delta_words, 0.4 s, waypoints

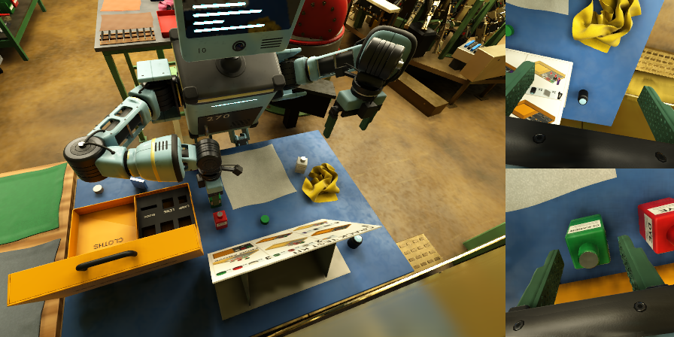R -92 745 449, 1 100 0, 31 -1 -95, 59. L 292 473 512, 0 100 0, 95 0 32, 110. Base. Camera 812, 5 80 60, 100 -6 0

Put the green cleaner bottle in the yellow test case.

R down 22 tipaway 0 close 3 B499500500
